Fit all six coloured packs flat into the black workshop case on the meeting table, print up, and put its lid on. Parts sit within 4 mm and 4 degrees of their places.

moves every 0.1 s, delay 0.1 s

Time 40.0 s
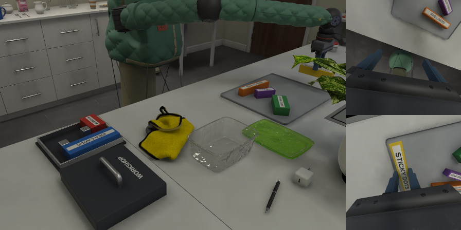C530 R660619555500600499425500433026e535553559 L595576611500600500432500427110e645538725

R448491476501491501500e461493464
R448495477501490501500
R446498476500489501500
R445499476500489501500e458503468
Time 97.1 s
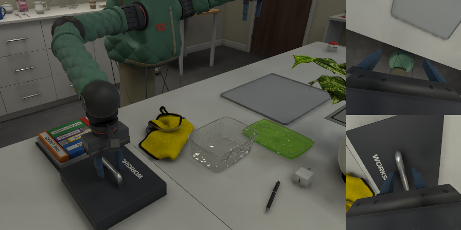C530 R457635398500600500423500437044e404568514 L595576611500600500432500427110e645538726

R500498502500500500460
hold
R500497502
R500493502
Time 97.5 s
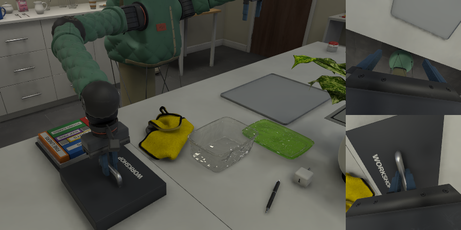C530 R457635398500600501423500437013e404569514 L595576611500600500432500427110e645539726

R500487502
R499475503499499500500e509494499
R498461505499497500500e508488499
R496455508500493500500e504487502
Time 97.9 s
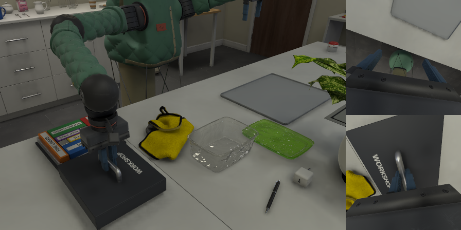C530 R457629399499600500423500436013e403567514 L595576611500600500432500427110e645538726

R492461512500487500500e498490501
R489472515500482500500e490495503
R487479517500481500500e486498504
R486483520500481500500e482500505
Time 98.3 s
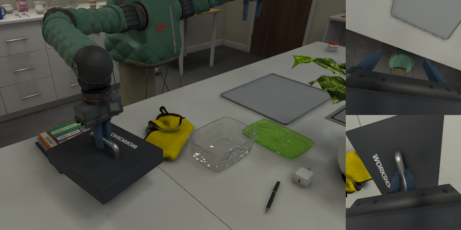C530 R454615403500600500439499421013e396561517 L595576611500600500432500427110e645538726

R485485522501481500500e481502506
R484487523501481500500e480502507
R485490524500481500500
R484492523500481500500
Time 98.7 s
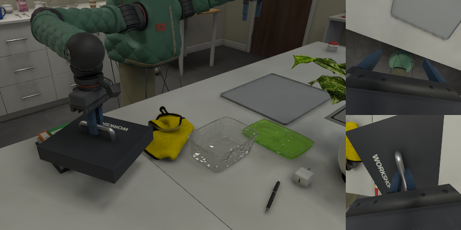C530 R447611412500600500463500407013e384562521 L595576611500600500432500427110e645539726

R483494524500481500500
R484496523501481500500
R484496523501481500500
R485496523500481500500
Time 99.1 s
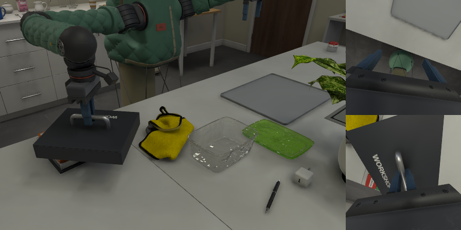C530 R441610421500600500491500400013e371566526 L595576611500600500432500427110e645539726

R484497524500481500500
R484497524500481499500
R483498524501481500500
R483500524501481500500
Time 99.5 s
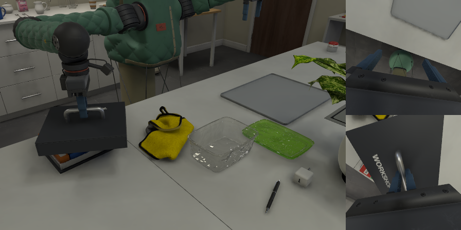C530 R434610431500600499520499402013e361572532 L595576611500600500432500427110e645539726

R484500523500481500500
R484501523500481500500
R485503523500481500500
R485506523500482500500
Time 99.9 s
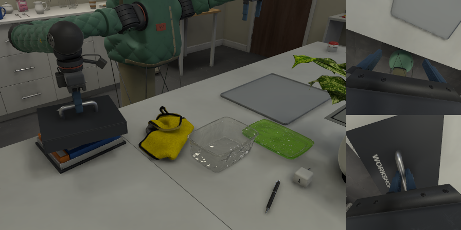C530 R427611441500600500547500412013e351579538 L595576611500600500432500427110e645539726

R483511523500483500500
R485514521501486500500
R490515514501492500500
R495513509e498507503
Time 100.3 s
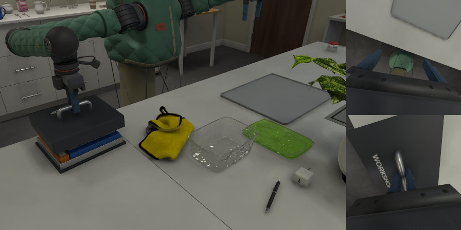C530 R422616449500600500565500424013e343586545 L595576611500600500432500427110e645539726

R498507504
R500502502
hold
R500498502
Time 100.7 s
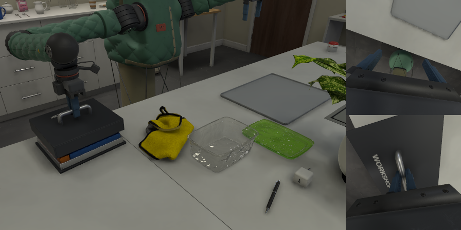C530 R421621450500600500567501426013e341589546 L595576611500600500432500427110e645539726

hold
hold
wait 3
R501497501
hold
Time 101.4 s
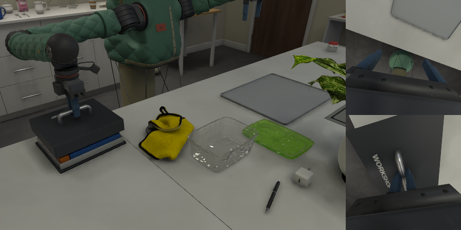C530 R420621451500600500567500425013e341589547 L595576611500600500432500427110e645539726

hold
hold
R499501502
R499506502499499500500
R499511502
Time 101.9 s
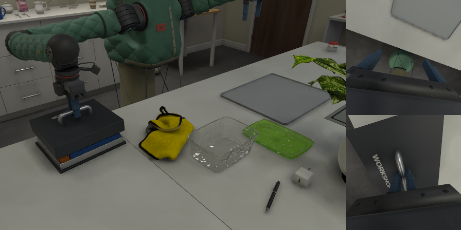C530 R421622451500600500567500426013e341589547 L595576611500600500432500427110e645539726

R500513502
R500511502
R500508501
R500508501
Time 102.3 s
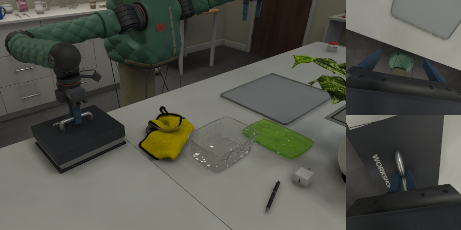C530 R421628451500600500567500426013e340590547 L595576611500600500432500427110e645539726

R500509501
R500508502
R499505502
R499502501
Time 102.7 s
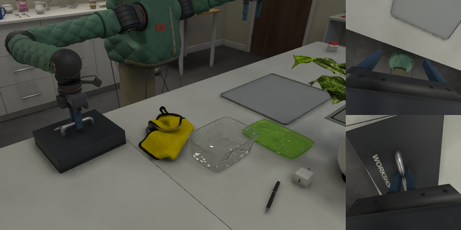C530 R421633451500600500567500426013e340590548 L595576611500600500432500427110e645539726

R500499501
hold
hold
R500500501500500500527
hold
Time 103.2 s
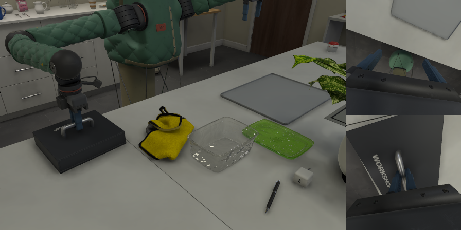C530 R421633451500600500567500426013e340590548 L595576611500600500432500427110e645539726

hold
hold
hold
hold
R500494502
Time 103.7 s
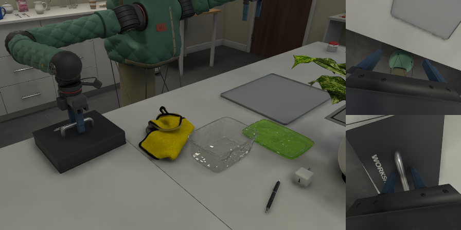C530 R421634451500600500567500426040e340590548 L595576611500600500432500427110e645539726

R500490501
R500481501
R500470501
R498461500
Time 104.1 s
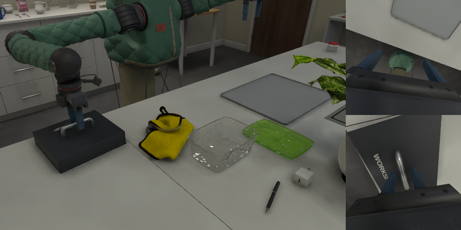C530 R421630451500600500567500426040e340589548 L595576611500600500432500427110e645539726

R496454497
R493456494
R490464492
R488474491
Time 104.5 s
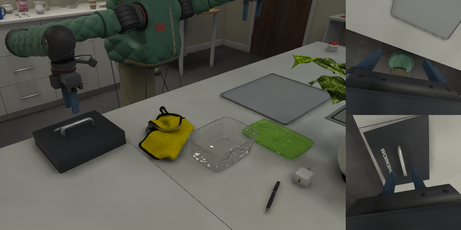C530 R419614449500600500567500426040e342587546 L595576611500600500432500427110e645539726

R491484493500500500500
R495491497
hold
hold
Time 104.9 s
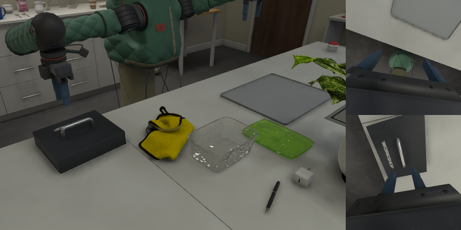C530 R415606446500600500567500426040e343585545 L595576611500600500432500427110e645539726

R500498501
hold
hold
hold
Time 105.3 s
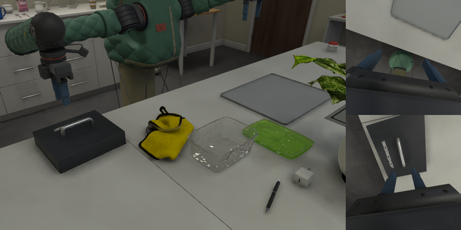C530 R415606446500600500567500426040e343585544 L595576611500600500432500427110e645539726

hold
hold
hold
hold
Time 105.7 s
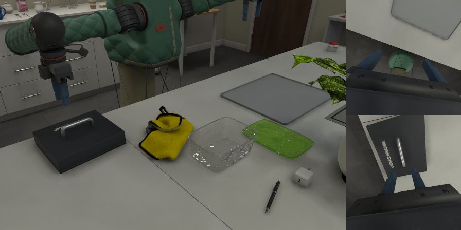C530 R415606446500600500567500426040e343585544 L595576611500600500432500427110e645539726

done
